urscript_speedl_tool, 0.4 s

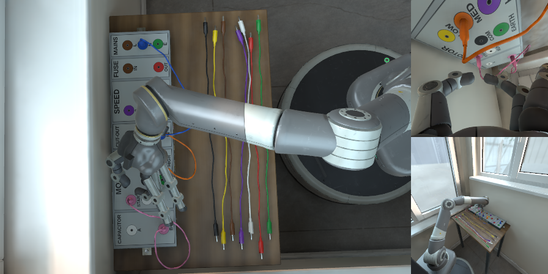R -194 1269 21, -28 71 -64, 83 -15 -53, 18, tips 0 -22 158, 30 125 157, 0 19 160, -30 124 157. Base. Camera 1373, -1 99 12, 100 1 0

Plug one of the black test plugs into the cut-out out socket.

speedl(in_tool([0.049, -0.028, -0.220, 0.18, 0.33, -0.41]), a=5)
rq_move(226)
set_thumb([0.000, 0.000, 0.000])
set_index([0.000, 0.000, 0.000])
set_middle([0.000, 0.000, 0.000])
set_ring([0.000, 0.000, 0.000])
set_base([0.000, 0.000, 0.000])
